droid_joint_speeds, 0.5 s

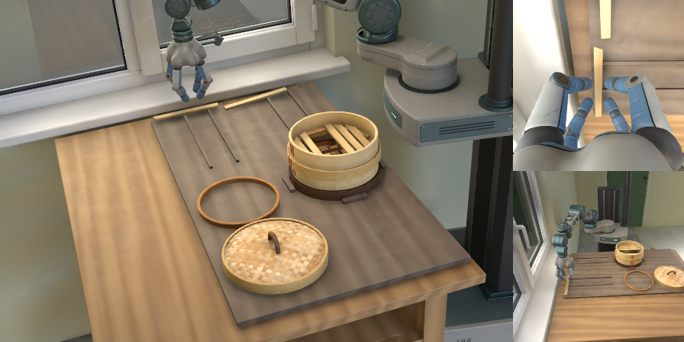R joints 50 -44 55 55 -1 70 -63, 680 -187 86, 0 0 -100, 55 83 0, 36, tips 0 -28 158, 28 0 157, 0 28 157, -28 0 158. Torso joints 582. Base. Camera 622 1754 1045, -4 -84 -54, -99 11 -8

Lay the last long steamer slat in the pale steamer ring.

[-0.16, 0.18, 0.21, -0.18, 0.00, -0.04, -0.02, 0.77, 0.000, 0.000, 0.000, 0.000, 0.000, 0.000, 0.000, 0.000, 0.000, 0.000, 0.000, 0.000, 0.000, 0.000, 0.000, 0.000]
